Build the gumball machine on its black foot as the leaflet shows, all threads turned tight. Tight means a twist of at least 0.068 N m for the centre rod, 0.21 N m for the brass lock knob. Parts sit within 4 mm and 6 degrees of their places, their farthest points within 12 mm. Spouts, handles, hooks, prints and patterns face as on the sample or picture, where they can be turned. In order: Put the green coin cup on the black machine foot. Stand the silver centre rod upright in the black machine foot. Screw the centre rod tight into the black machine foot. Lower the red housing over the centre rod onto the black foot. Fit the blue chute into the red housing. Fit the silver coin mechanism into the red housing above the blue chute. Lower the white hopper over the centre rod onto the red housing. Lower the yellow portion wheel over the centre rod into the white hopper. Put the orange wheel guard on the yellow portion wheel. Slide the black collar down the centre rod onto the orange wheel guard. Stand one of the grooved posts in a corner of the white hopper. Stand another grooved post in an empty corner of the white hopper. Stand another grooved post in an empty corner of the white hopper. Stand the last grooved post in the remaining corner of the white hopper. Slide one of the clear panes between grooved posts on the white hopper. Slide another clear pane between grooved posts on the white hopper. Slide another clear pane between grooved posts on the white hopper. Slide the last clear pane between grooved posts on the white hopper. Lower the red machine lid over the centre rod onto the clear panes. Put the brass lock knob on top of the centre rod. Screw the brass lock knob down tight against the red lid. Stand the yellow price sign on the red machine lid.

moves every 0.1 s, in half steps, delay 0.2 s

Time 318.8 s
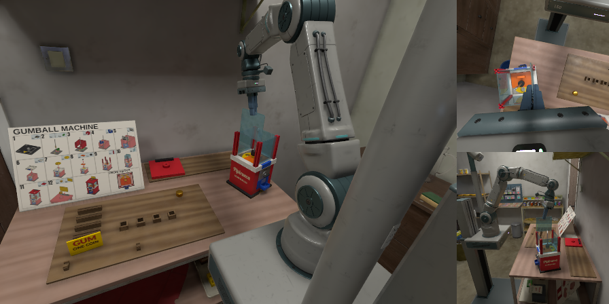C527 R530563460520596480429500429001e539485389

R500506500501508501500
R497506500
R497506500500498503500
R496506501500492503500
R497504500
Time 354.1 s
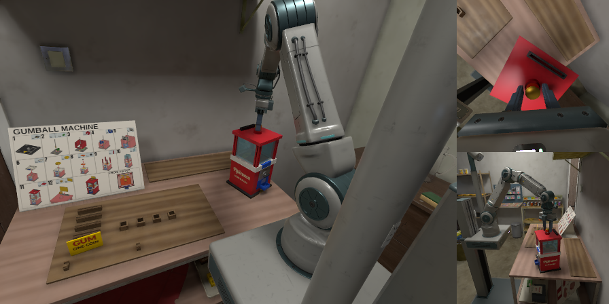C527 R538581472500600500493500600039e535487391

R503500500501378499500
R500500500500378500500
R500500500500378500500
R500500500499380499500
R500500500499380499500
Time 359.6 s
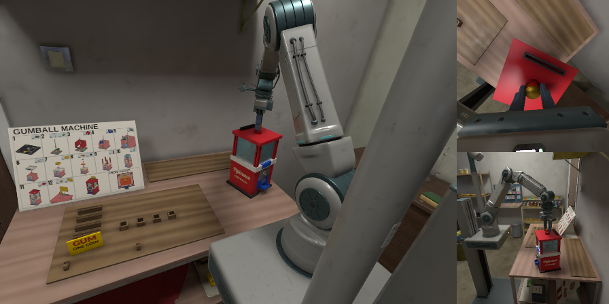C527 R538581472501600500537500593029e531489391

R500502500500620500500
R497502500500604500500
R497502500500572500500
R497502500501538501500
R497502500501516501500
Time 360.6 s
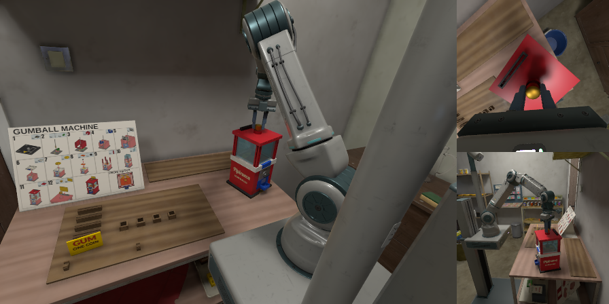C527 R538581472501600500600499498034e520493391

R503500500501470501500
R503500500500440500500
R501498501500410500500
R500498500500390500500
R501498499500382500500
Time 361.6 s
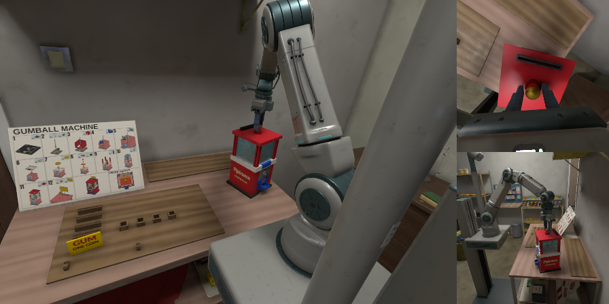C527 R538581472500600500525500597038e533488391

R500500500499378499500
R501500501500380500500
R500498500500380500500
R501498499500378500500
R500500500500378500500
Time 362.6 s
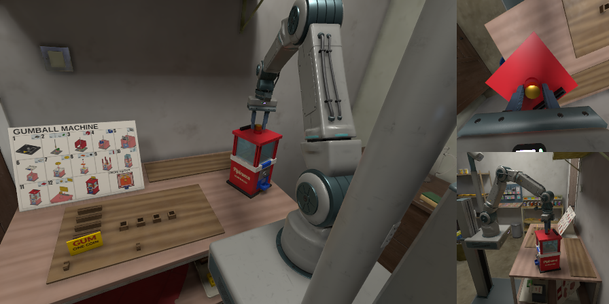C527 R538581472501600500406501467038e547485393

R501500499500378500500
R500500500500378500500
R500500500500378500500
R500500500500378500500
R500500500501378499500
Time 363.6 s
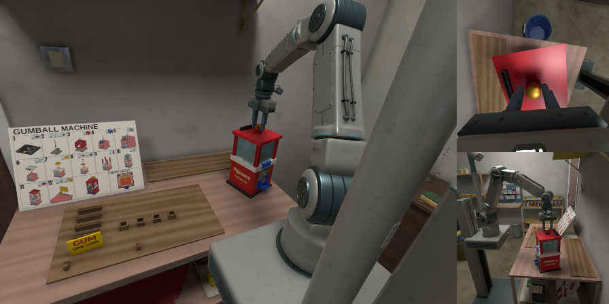C527 R538581472501600500579499439038e560486395

R500500500500412500500
R500500500500446500483
R500500500500474500500
hold
hold
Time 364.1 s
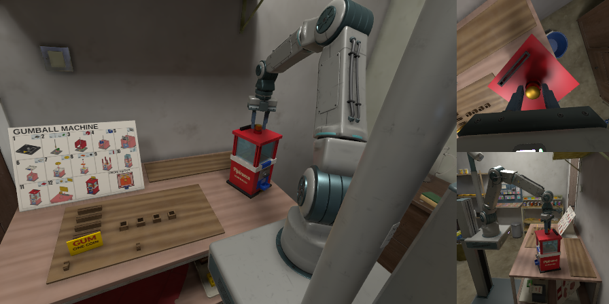C527 R538581472501600500599499511029e564487396

R501500499500506500500
R500500500500530500500
R500500500500558500500
R500500500500588500500
R500500500501610501500
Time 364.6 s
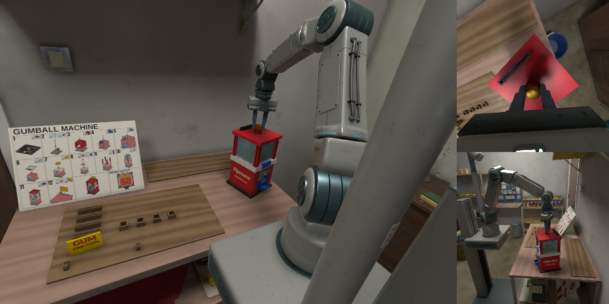C527 R538581472501600500600499500029e562487396

R500500500501620501500
R500500500501622501500
R499500501501622501500
R499500501501622501500
R499500501501622501500
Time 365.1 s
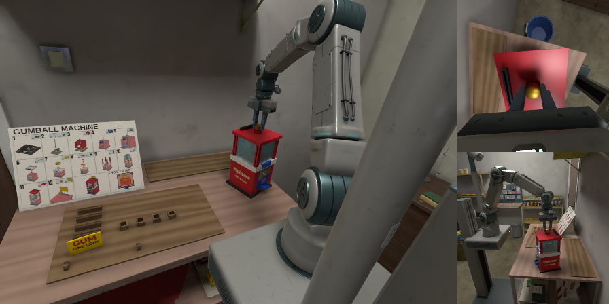C527 R538581472501600500555499417029e556486395

R499500501501622501500
R499500501503620500500
R499500501503620500500
R497500503503622500500
R497500503503622500500
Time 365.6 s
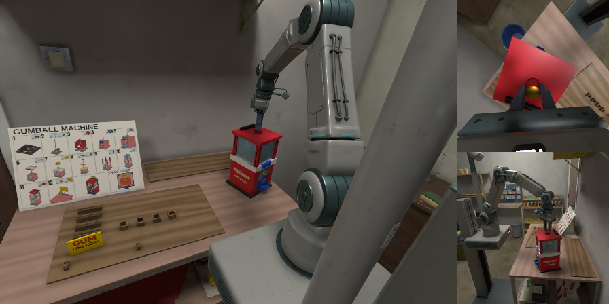C527 R538581472501600499453500412029e550486393

R497502503503622500500
R499502504503622500500
R499502504503622500500
R500502503501622499500
R500502503501622499500
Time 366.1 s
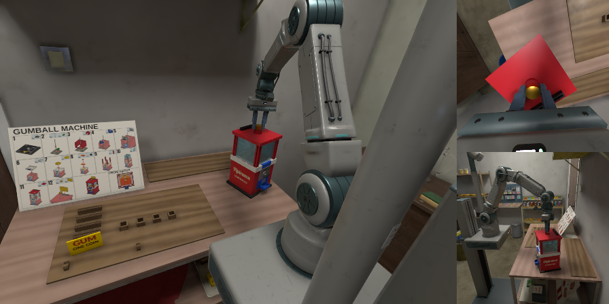C527 R538581472500600499400500500029e544486392

R500502503501622499500
R500502503501622499500
R500502503500620500500
R500502503500620500500
R499502501500622500500
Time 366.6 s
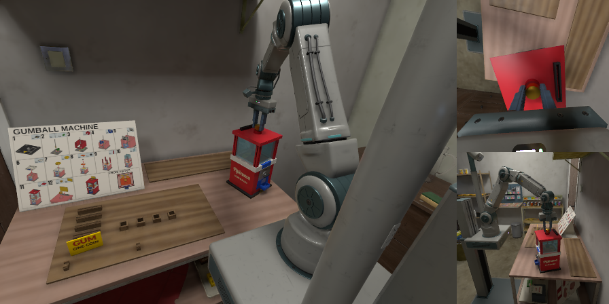C527 R538581472500600500453500588029e537487392

R499502501500622500500e460510496
R500502500500622500500
R500502500500622500500
R500502500500622500500
R500502500500622500500
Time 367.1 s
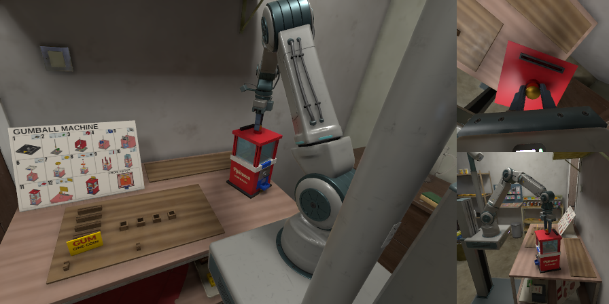C527 R538581472501600500555499583029e527490391

R499502499500616500500
R497502500501588501500
R497502500501554501500
R497502500501526501500
hold
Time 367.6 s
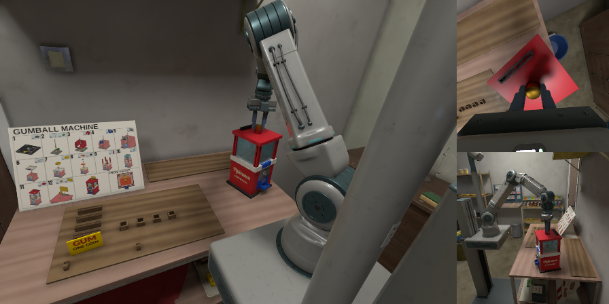C527 R538581472501600500600499510029e521493391

hold
R497502500499498501510
R497502500499498501509
hold
hold
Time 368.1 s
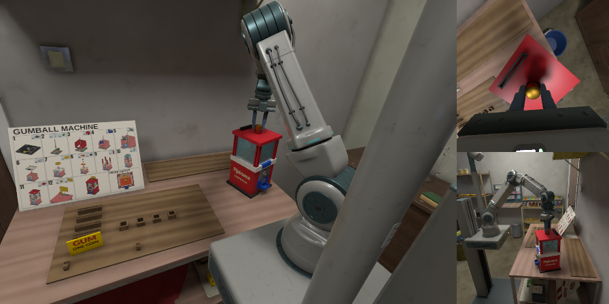C527 R538581472501600500600499498039e519494391

R501500499501494501500
R500500500501470501500
R501500501500442500500
R503500500501412499500
R501500499501392499500
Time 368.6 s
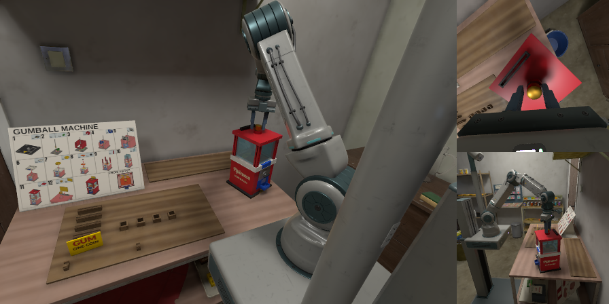C527 R538582472500600500599500512038e522492391

R501498499500380500500
R500498500499378499500
R500500503500378500500
R500500500500378500500
R501500499500380500500
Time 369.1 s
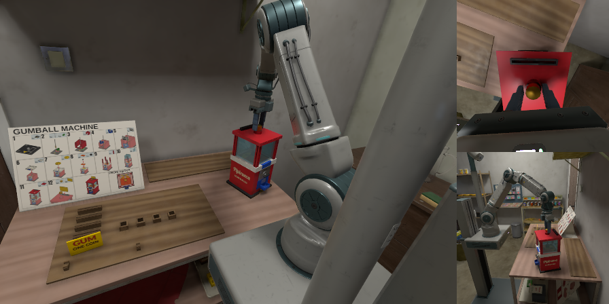C527 R538582472501600500545500589038e530489391

R500500500500380500500
R500500500500378500500
R500498500500378500500
R501498499500378500500
R500500500501378499500
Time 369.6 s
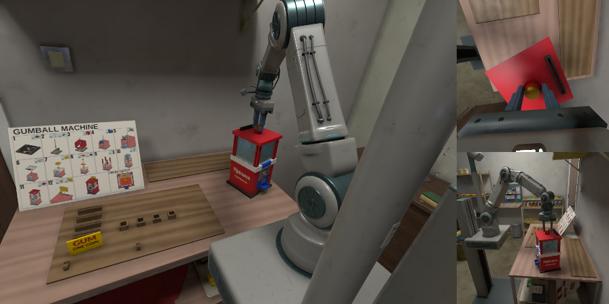C527 R538582472500600500443500582038e539486392

R500502500501378499500
R500500500499380499500
R501498501499380499500
R501500501500378500500
R500500500500378500500
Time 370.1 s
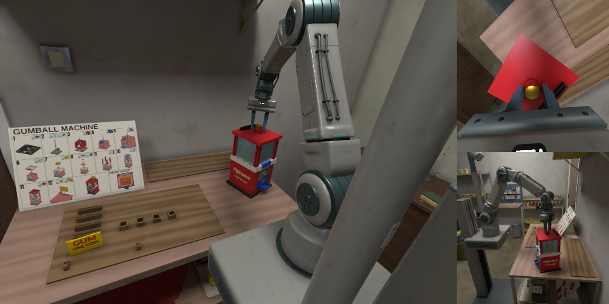C527 R538582472501600500401501489038e546486393

R501500499500378500500
R500498500500378500500
R501500499500380500500
R500500500501380499500
R500500500501378499500
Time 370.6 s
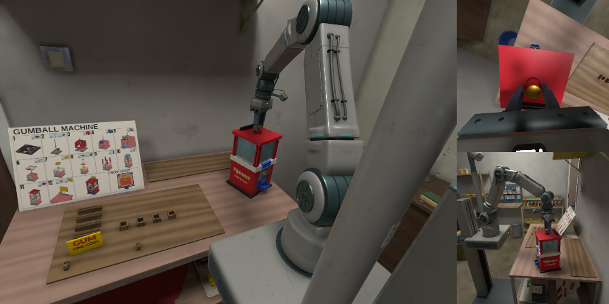C527 R538581472500600500463500407038e552485394

R500500500499378499500
R501500499499378499500
R500500500500378500500
R500500500500378500500
R500500500500380500500
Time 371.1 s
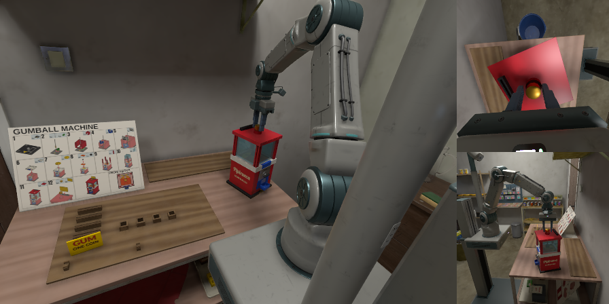C527 R538582472501600500565500424038e559486395

R500500500500384500500
R500500500500412500500
R500500500500446500483
R500500500500474500500
hold
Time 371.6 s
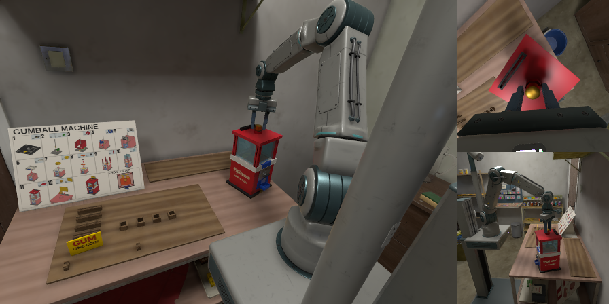C527 R538582472501600500600499506038e564487396

hold
R500500500500506500500
R500500500500530500500
R500500500500558500500
R500500500500590500500
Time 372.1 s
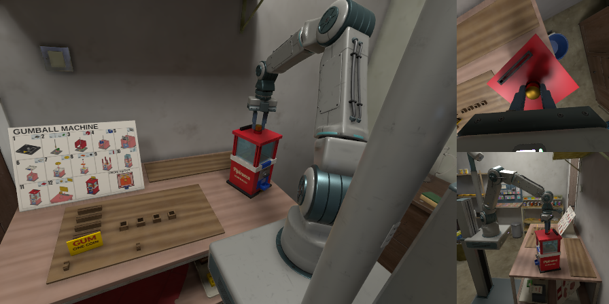C527 R538582472500600500600500510029e564487396

R500500500500610500500
R500500500501620501500
R500500500501620501500
R497500500501622501500
R499500501501622501500
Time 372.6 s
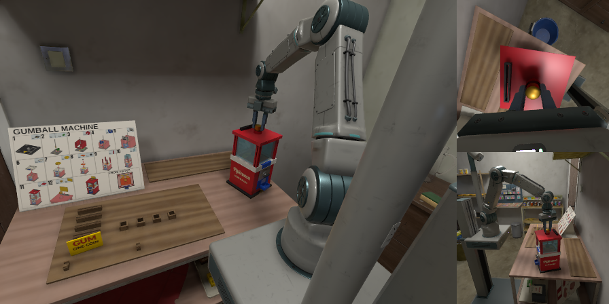C527 R538582472501600500571499430029e558486395

R499500501501622501500
R499500501501620501500
R499500501501622501500
R499500501503622500500
R499500501503622500500
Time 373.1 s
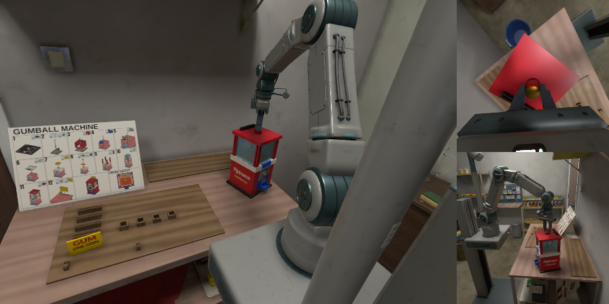C527 R538582472501600499473500404029e552486394

R497502503503622500500
R499502504503622500500e468502495
R497502503503622500500
R499502504500622500500
R499502504500622500500
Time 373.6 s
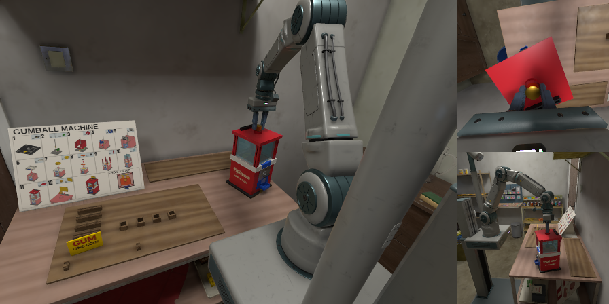C527 R538582472500600500402500479029e545486393

R500502503500622500500
R499502504500616500500
R500502503500590500500
R500502503501562499500
R500502503501546499500
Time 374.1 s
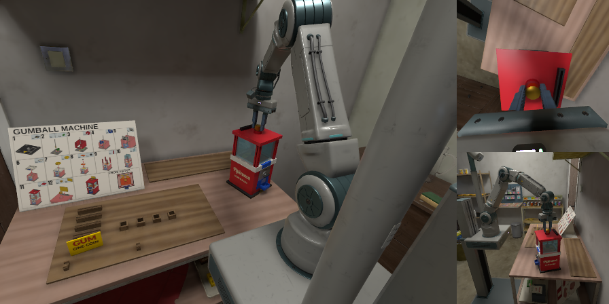C527 R538582472500600500432500573029e538487392

R500500500500488500500
hold
hold
hold
hold
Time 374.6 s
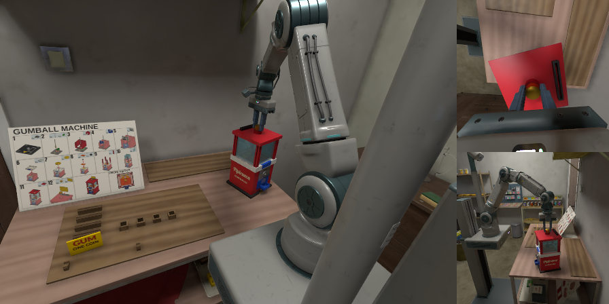C527 R538582472501600500440500580029e538487392

R500500500500524500500
R500500500500548500500
R500500500500554500500
R500500500500542500500
R500500500500524500500
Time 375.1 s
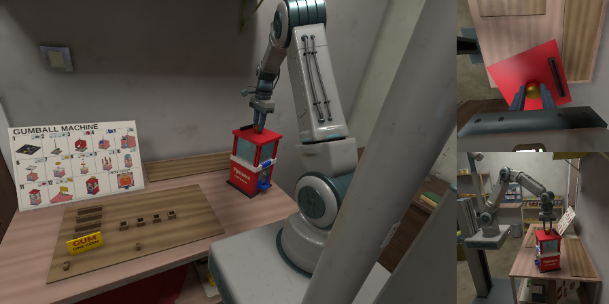C527 R538582472501600500460500592029e536487392

hold
hold
R500500500500502500521
hold
hold
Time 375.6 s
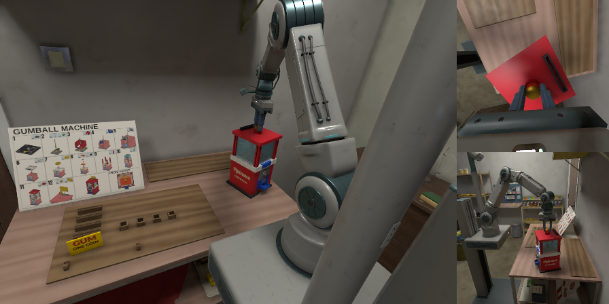C527 R538582472501600500469500595047e536487392

hold
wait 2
R500482500
R499462499
R494448494500498500500
R485448487
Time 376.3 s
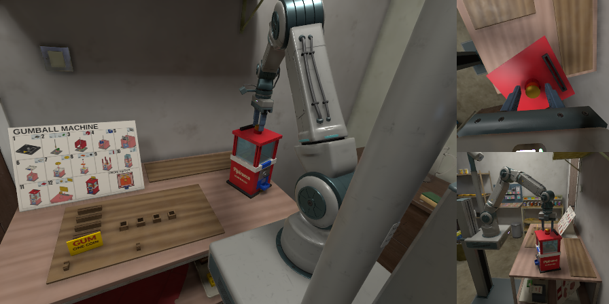C527 R538578472501600500470500595050e536486390

R464468471500496500500
R440490452500496500500
R418516432500494500500
R404532421499494501500
R400542416499494501500
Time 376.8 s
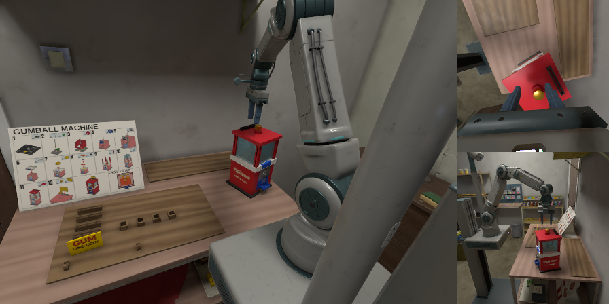C527 R526572463501600500467500594050e535482381

R401544418500494500500
R401544418500494500500
R400544416
R400542416497496500500
R398542418499494499500
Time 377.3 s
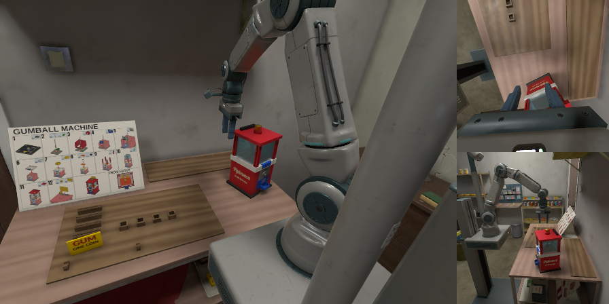C527 R501584442500600500462500593050e530480372

R400544419500492500500
R400544416
R401542418499494501500
R400542416499494501474
R400544416499494501500
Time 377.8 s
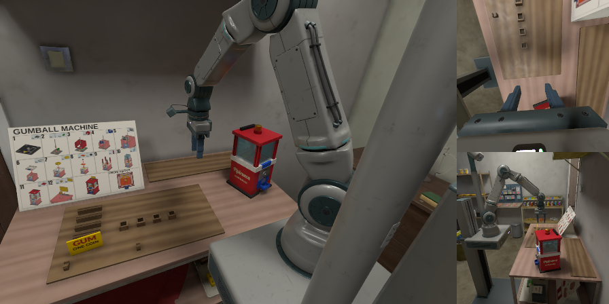C527 R475595420501600499457501590050e519482366

R400544416500494500500
R401544418500494500500
R401542418500494500500
R401542418499494501500
R400542416499494501500
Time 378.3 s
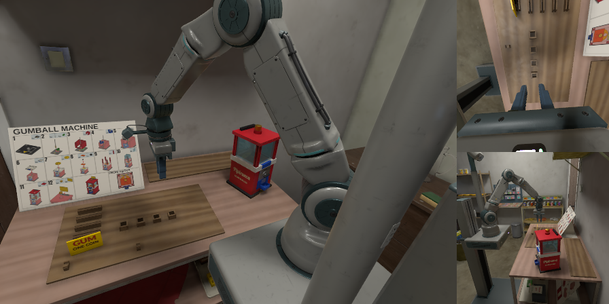C527 R449606399501600499453501588024e503490361

R400544416500494500500
R400544416501494501500
R401544418500494503500
R405544419499494501500
R415550429500494500500
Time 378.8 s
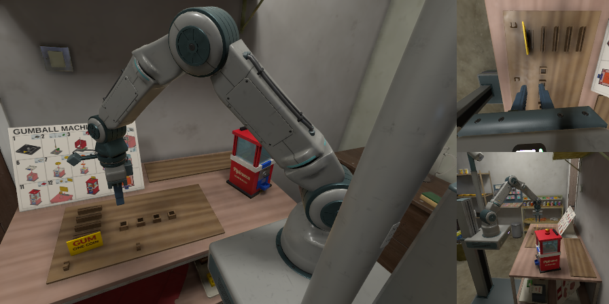C527 R423617378501600499448501585024e487504352

R428554439
R454548461
R476538481499498501500
R493520496
hold
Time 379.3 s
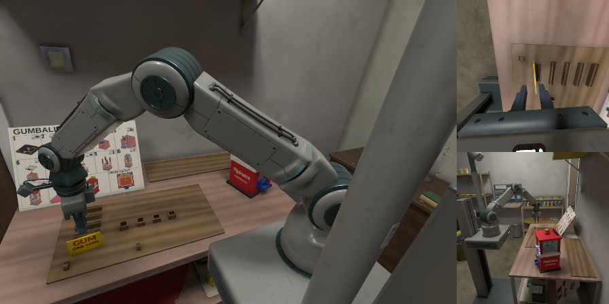C527 R408629365501600499445501584024e476519346

hold
hold
hold
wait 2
R499514504500502500500
R497528508
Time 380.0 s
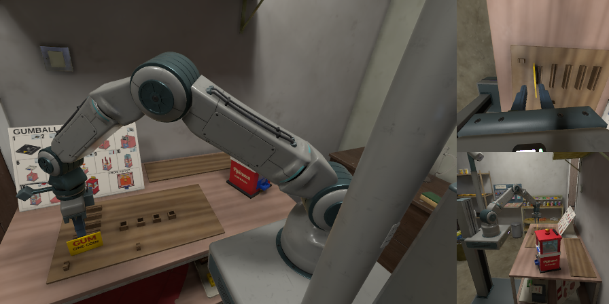C527 R408630365501600499445501584024e476519347

R497544508500502500500
R497550506
R499546501
R500534500
R501518499
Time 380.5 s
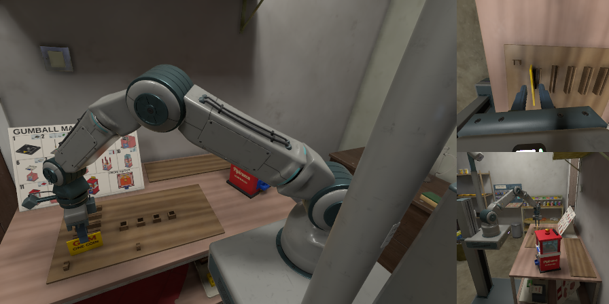C527 R407640366501600499446501584024e472526348

hold
hold
R501498501500500500476
hold
hold
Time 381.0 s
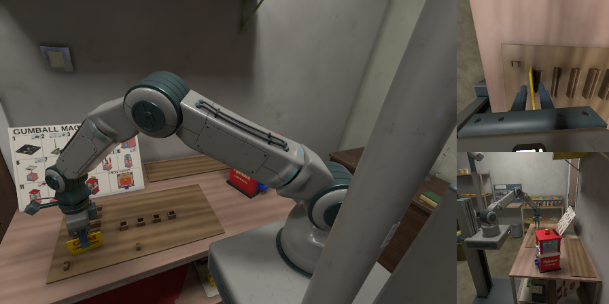C527 R407643366501600499446501584009e472528348

R500500500
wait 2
R500480500
R501458501
R506434506
R515422513
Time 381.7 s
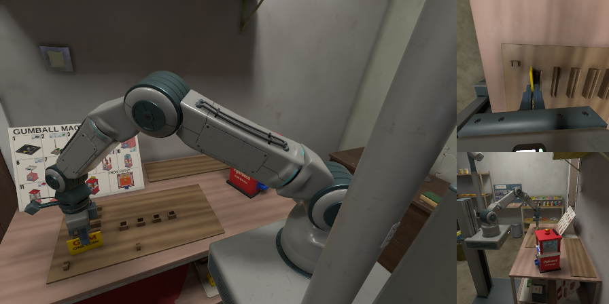C527 R407640366501600499446501584002e473525348

R538416536500498500500
R563418559
R581424575500496500500
R586432581501496499500
R588436585501496499500
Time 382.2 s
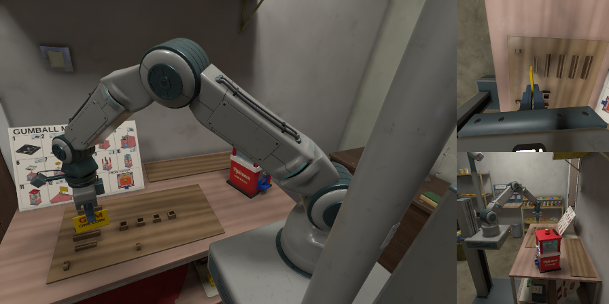C527 R416621375500600499445501584002e484507352

R588436585500496500500
R589434586500496500500
R589434584500496500500
R589436584501494499500
R589436584
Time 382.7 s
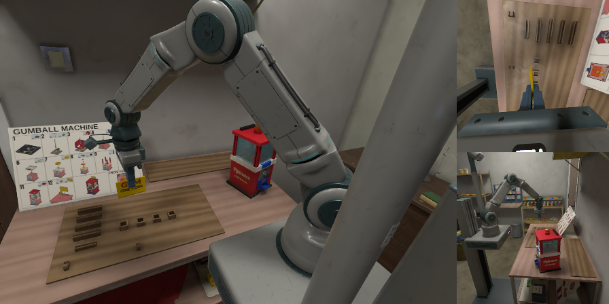C527 R439604396500600500442500582002e501492360

R588436585499496499500
R588436585499496499500
R588436585500496500500
R589436584501496499500
R590438585501496499500
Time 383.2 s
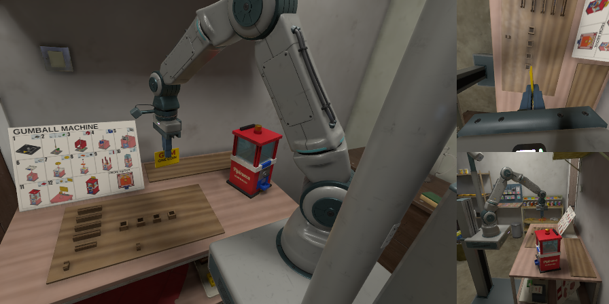C527 R461587417500600499439501579002e517483366

R589442586500496500500
R592446589500496500500
R595450589500494500500
R595458589501494499500
R596466591501496499500
